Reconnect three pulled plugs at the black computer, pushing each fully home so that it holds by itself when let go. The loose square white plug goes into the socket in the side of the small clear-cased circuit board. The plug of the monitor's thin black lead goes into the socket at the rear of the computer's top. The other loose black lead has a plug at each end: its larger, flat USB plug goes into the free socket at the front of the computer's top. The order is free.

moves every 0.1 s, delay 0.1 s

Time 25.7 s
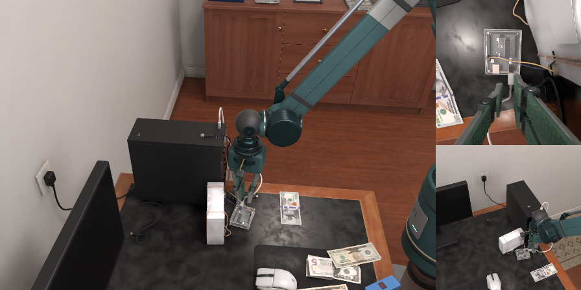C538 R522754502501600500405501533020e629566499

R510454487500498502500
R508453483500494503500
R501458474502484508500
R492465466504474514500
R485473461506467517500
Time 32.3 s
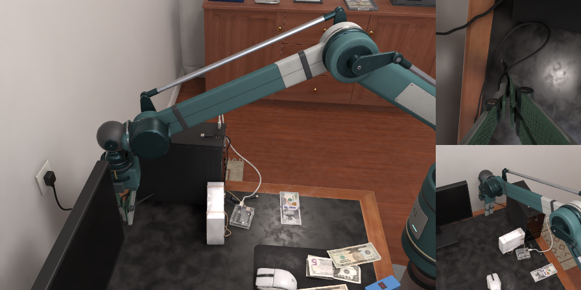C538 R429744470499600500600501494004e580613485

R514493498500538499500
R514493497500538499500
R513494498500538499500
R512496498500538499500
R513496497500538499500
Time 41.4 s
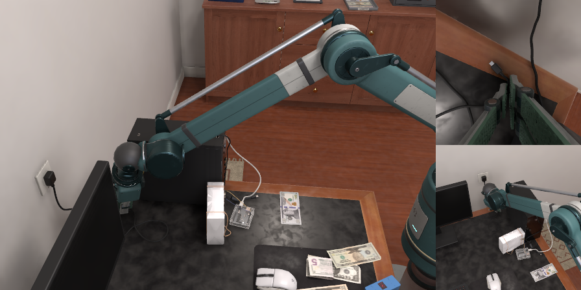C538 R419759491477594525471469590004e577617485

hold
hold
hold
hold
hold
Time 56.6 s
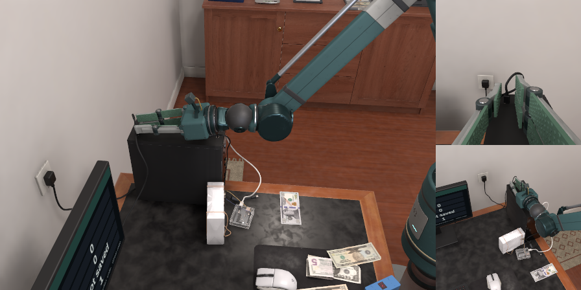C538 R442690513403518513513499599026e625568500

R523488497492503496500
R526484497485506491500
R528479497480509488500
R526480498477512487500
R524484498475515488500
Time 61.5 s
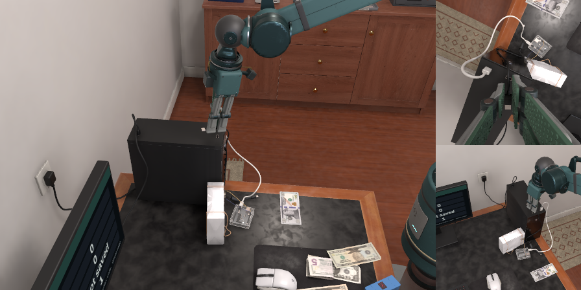C538 R497685509480598504544512411014e663552499

R508492497515460513500
R508492498517462512500
R507493498519463512500
R507494498521463513500
R506495499523465513500
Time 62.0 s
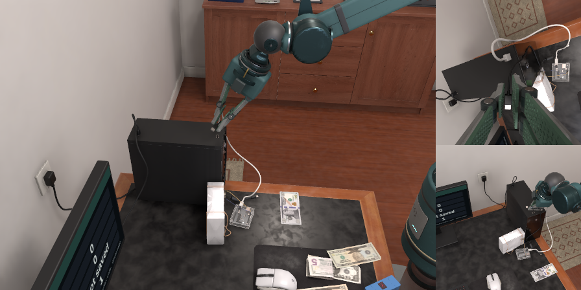C538 R501681508453588509584547474014e683547498

R505497499524467513500
R504499500525471514500
R504500501525474514500
R503502502525477514500
R502504502525480514500
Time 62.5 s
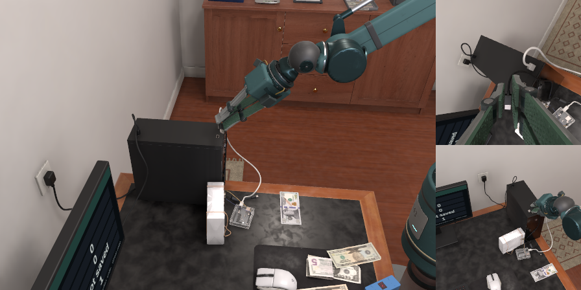C538 R504680508427567512563561548014e693546497

R502505502526482514500
R502505502527484513500
R501504503528486512500
R501505503528487512500
R500506503528489512500
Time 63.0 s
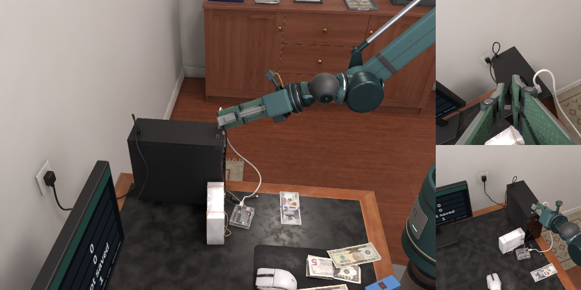C538 R505682509408538513527534590014e683547498

R498507503526491512500
R496508503517494509500
R494507503507498505500
R496504502
hold
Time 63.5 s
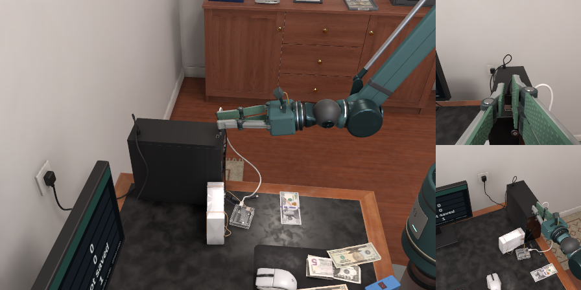C538 R503686511402517511512505599014e664551499

hold
R500500500500500500500
R500500500
R499501500
R497503500
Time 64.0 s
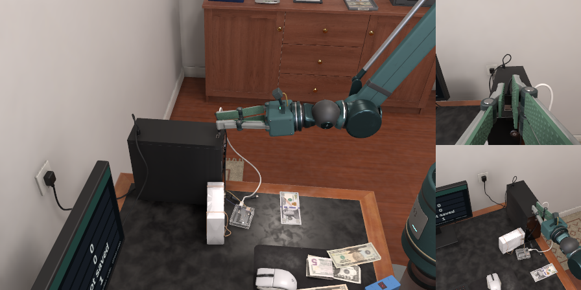C538 R503686511402517511512506599014e664551499

R496505500
R496505500
R498504500
R498503501
R498502502501500500500
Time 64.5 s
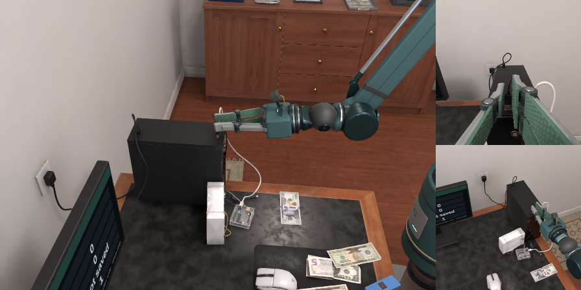C538 R502688511402517511512506599014e660552499

R499502502503500503500
R502503500504500506500
R502502498504500506500
R502502498503500504500
R502501498502500503500
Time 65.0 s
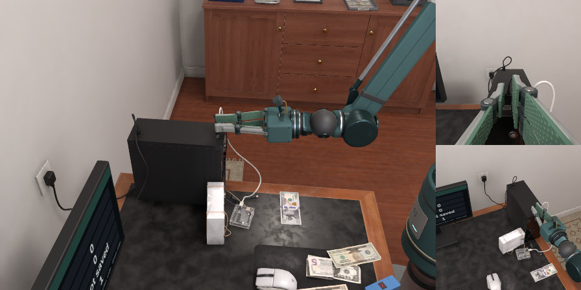C538 R502689511401508511511501599014e651556499

R501501498502500503500
hold
R500501499
hold
hold
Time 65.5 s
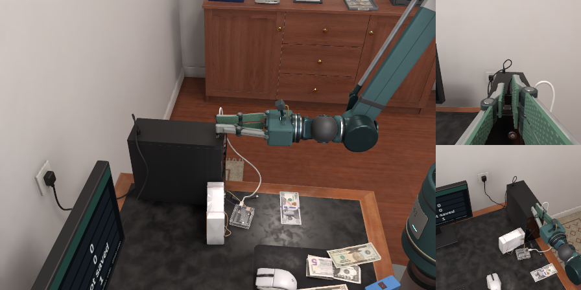C538 R503689511401504511511499599014e648557499

R500503499
R500504499
R500505499
R500506498
R500506498
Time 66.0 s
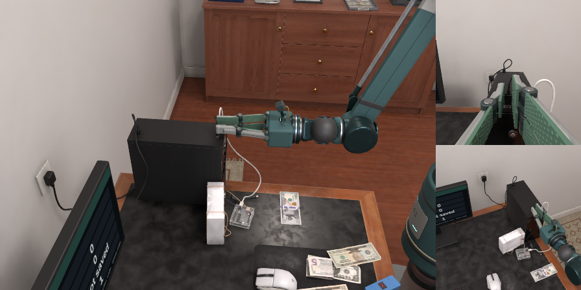C538 R503690511401504511511500599014e646558500

R500505498
R500504498
R500504498
hold
hold
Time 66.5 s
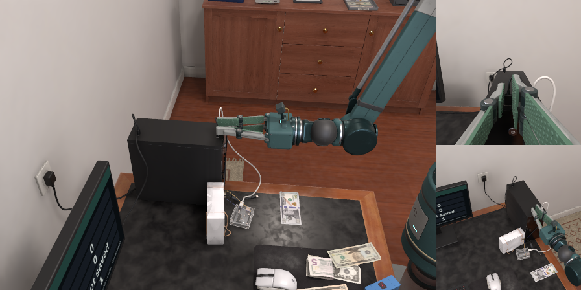C538 R503691510401503510510500599014e643559500

R500503499
R500502499500500498511
hold
R500502499500501499500
hold
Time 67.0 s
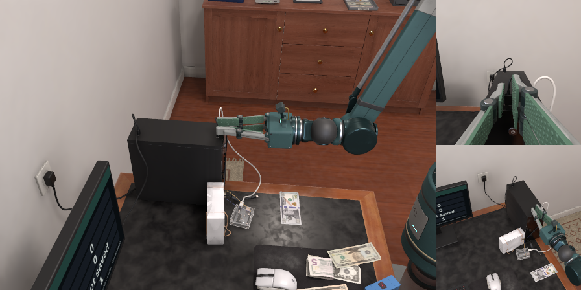C538 R503691510401504510510500599014e644558500

hold
hold
R501500499
R506498499
R513496498
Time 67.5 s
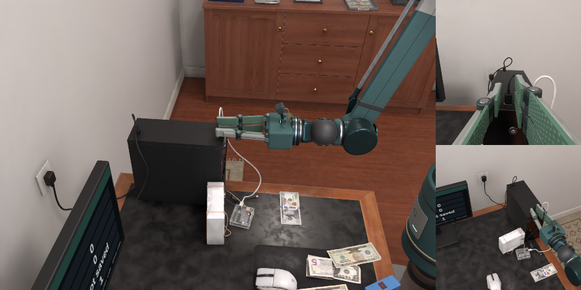C538 R503692510401504511511499599025e645558499

R519493497500500500503
R522489497500500500527
R523479497
R521471497500500500540
R518471498500500500540
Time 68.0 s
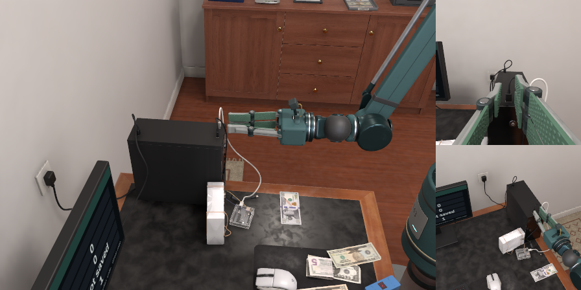C538 R514684508401505511511499599029e666551498

R513476499500499501533
R506486501
hold
R499500503
hold
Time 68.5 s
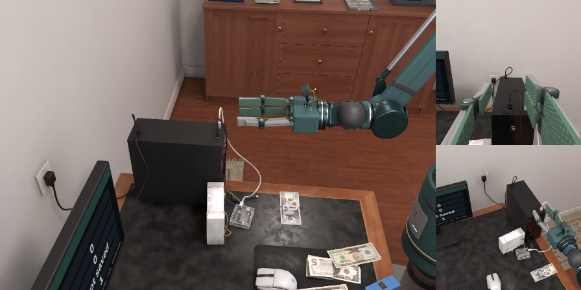C538 R519676507401505511511499599070e678548498

hold
hold
hold
hold
hold
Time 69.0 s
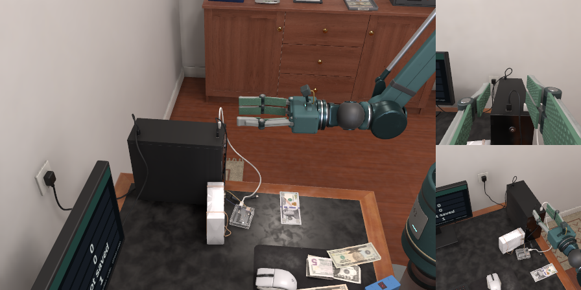C538 R519676508401504510510499599070e677548498

hold
hold
hold
hold
hold
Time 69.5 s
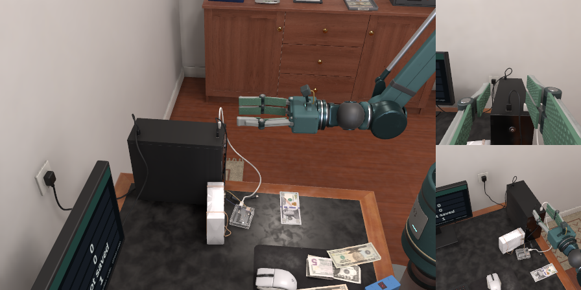C538 R519676508401504510510499599070e677548498

hold
hold
hold
hold
hold
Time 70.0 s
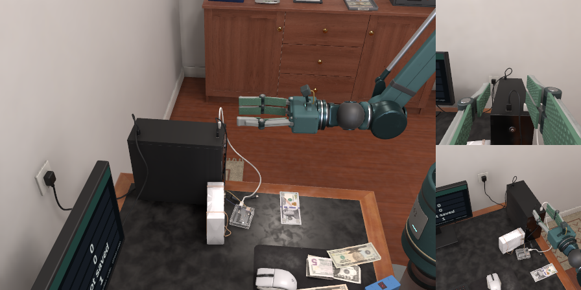C538 R519676508401504510510499599070e677548498

done
